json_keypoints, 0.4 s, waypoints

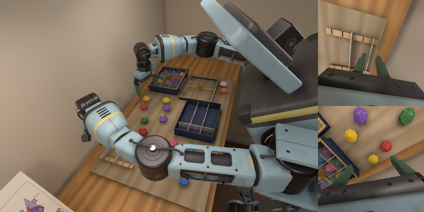R 659 -129 95, 0 0 -100, 33 94 0, 110. L 686 237 67, 0 0 -100, 100 1 0, 30. Base. Camera 231 609 693, 34 -68 -65, -92 -38 -9
{"right": {"points": [659.4, -129.5, 214.5, 637.9, -190.6, 94.4, 680.9, -67.9, 94.7]}, "left": {"points": [686.0, 237.0, 187.0, 711.0, 237.0, 67.0, 661.1, 236.7, 67.0]}, "base": [0.0, 0.0, 0.000]}

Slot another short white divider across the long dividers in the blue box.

{"right": {"points": [659.3, -129.4, 214.9, 637.8, -190.5, 94.7, 680.8, -67.8, 95.0]}, "left": {"points": [682.7, 217.3, 153.1, 708.1, 217.5, 33.2, 658.2, 217.3, 33.0]}}
